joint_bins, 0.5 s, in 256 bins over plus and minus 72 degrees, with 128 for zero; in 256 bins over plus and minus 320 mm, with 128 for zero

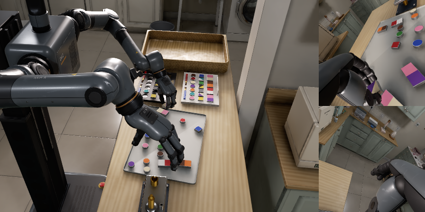R joints 40 123 -34 92 -71 63 -163, 503 -485 451, 0 0 -100, 94 -35 0, 96, tips 17 -13 122, 29 106 123, 6 107 125, -18 107 121. L joints 27 70 -55 122 49 -40 14, 504 159 75, 4 1 -100, -67 74 -2, 24, tips 17 -26 123, 25 -68 124, 6 -67 125, -13 -42 59. Torso joints 696. Base. Camera 534 -1025 1033, -4 77 -63, 100 7 2

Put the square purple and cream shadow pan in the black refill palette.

128 128 128 128 128 128 128 255 128 128 128 128 128 128 128 128 128 128 128 128 145 136 127 112 214 112 16 25 128 128 128 128 128 128 128 128 128 128 128 128 128 128 128 128
